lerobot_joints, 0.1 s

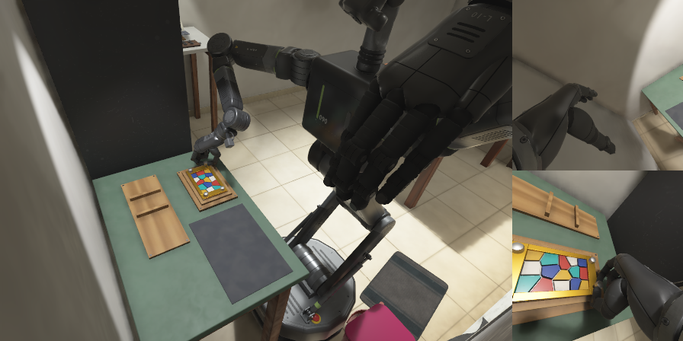R joints 89 63 -122 134 -153 82 -63, 361 -287 26, 3 -2 -100, 86 -50 3, 2, tips 17 34 106, 19 57 106, 6 45 62, -10 43 56, -22 42 51. L joints -17 138 45 60 122 -87 7, 455 400 578, 0 0 -100, -100 0 0, 96, tips 15 12 123, 21 -106 124, 4 -106 125, -13 -107 122, -28 -104 102. Torso joints 344. Base. Camera 689 528 756, -43 -63 -65, -85 52 6
{"right_j1.pos": 88.6, "right_j2.pos": 63.0, "right_j3.pos": -122.5, "right_j4.pos": 133.8, "right_j5.pos": -153.3, "right_j6.pos": 81.8, "right_j7.pos": -62.8, "right_grip.pos": 2, "right_thumb_x.pos": 17.0, "right_thumb_y.pos": 34.0, "right_thumb_z.pos": 106.0, "right_index_x.pos": 18.6, "right_index_y.pos": 57.1, "right_index_z.pos": 106.4, "right_middle_x.pos": 6.5, "right_middle_y.pos": 44.7, "right_middle_z.pos": 62.4, "right_ring_x.pos": -10.3, "right_ring_y.pos": 42.9, "right_ring_z.pos": 56.1, "right_little_x.pos": -21.9, "right_little_y.pos": 41.9, "right_little_z.pos": 50.8, "left_j1.pos": -17.3, "left_j2.pos": 137.8, "left_j3.pos": 44.5, "left_j4.pos": 60.0, "left_j5.pos": 121.8, "left_j6.pos": -86.7, "left_j7.pos": 6.7, "left_grip.pos": 100, "left_thumb_x.pos": 15.0, "left_thumb_y.pos": 12.0, "left_thumb_z.pos": 123.1, "left_index_x.pos": 21.1, "left_index_y.pos": -105.7, "left_index_z.pos": 124.2, "left_middle_x.pos": 4.0, "left_middle_y.pos": -106.2, "left_middle_z.pos": 125.3, "left_ring_x.pos": -12.6, "left_ring_y.pos": -106.9, "left_ring_z.pos": 121.5, "left_little_x.pos": -28.2, "left_little_y.pos": -104.4, "left_little_z.pos": 102.2, "t1.pos": 343.9, "forward.pos": 0.0, "left.pos": 0.0, "turn_left.pos": 0.0}

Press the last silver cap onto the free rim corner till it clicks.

{"right_j1.pos": 88.8, "right_j2.pos": 63.1, "right_j3.pos": -122.4, "right_j4.pos": 134.0, "right_j5.pos": -153.1, "right_j6.pos": 81.9, "right_j7.pos": -62.9, "right_grip.pos": 0, "right_thumb_x.pos": 20.0, "right_thumb_y.pos": 51.0, "right_thumb_z.pos": 97.0, "right_index_x.pos": 23.0, "right_index_y.pos": 39.5, "right_index_z.pos": 94.6, "right_middle_x.pos": 6.5, "right_middle_y.pos": 44.7, "right_middle_z.pos": 62.4, "right_ring_x.pos": -10.4, "right_ring_y.pos": 43.0, "right_ring_z.pos": 56.9, "right_little_x.pos": -21.6, "right_little_y.pos": 41.9, "right_little_z.pos": 50.7, "left_j1.pos": -17.3, "left_j2.pos": 137.8, "left_j3.pos": 44.5, "left_j4.pos": 60.1, "left_j5.pos": 121.8, "left_j6.pos": -86.7, "left_j7.pos": 6.7, "left_grip.pos": 100, "left_thumb_x.pos": 15.0, "left_thumb_y.pos": 12.0, "left_thumb_z.pos": 123.1, "left_index_x.pos": 21.1, "left_index_y.pos": -105.6, "left_index_z.pos": 124.2, "left_middle_x.pos": 4.0, "left_middle_y.pos": -106.2, "left_middle_z.pos": 125.3, "left_ring_x.pos": -12.6, "left_ring_y.pos": -106.9, "left_ring_z.pos": 121.5, "left_little_x.pos": -28.2, "left_little_y.pos": -104.4, "left_little_z.pos": 102.2, "t1.pos": 343.9, "forward.pos": -0.2, "left.pos": -0.2, "turn_left.pos": 0.0}
